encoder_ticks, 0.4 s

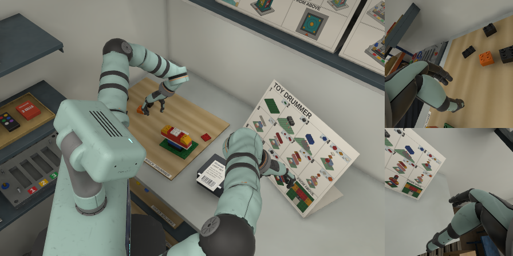R joints 135 27 -101 92 -107 78 -111, 461 86 326, 0 0 -100, 100 0 0, 81, tips 13 -10 103, 18 89 104, 3 90 105. L joints 15 115 -59 93 -98 99 -43, 152 632 97, 0 -1 -100, 100 8 0, 43, tips 13 -12 105, 18 -67 106, 3 -68 105. Torso joints 300. Base. Camera 194 -455 1140, 7 68 -73, 100 -9 1
3584,2360,896,3090,825,2940,790,81,13,-10,103,18,89,104,3,90,105,2219,3351,1378,3102,930,3171,1560,43,13,-12,105,18,-67,106,3,-68,105,300,0,0,2048

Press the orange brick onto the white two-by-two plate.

3584,2360,896,3090,825,2940,790,81,13,-10,103,18,89,104,3,90,105,2171,3353,1324,3080,894,3000,1449,42,13,-12,104,18,-66,106,3,-66,105,300,0,0,2048
